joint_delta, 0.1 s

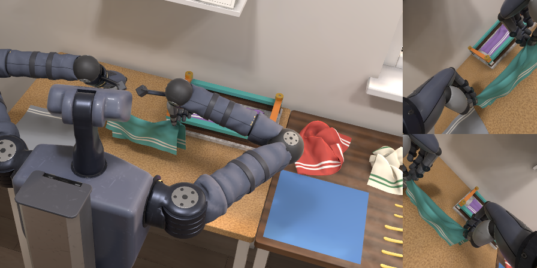R joints 94 38 -76 125 -115 91 -108, 473 -75 960, 3 0 -100, 98 20 3, 0, tips 15 30 123, 20 44 123, 3 43 123, -12 47 122, -27 49 109. L joints 105 47 -88 126 70 -79 68, 478 111 959, 4 0 -100, -97 25 -4, 0, tips 16 -27 123, 20 -39 121, 5 -40 121, -12 -47 122, -28 -49 110. Torso joints 559. Base. Camera -788 -427 2144, 71 15 -69, 28 -96 8

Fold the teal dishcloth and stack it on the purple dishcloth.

R500499500500500500501500t503528489i498485492m502495497r500501500l499500500 L500500500500499500500500t502474490i499510494m500502498r500500500l500500500 B500500500
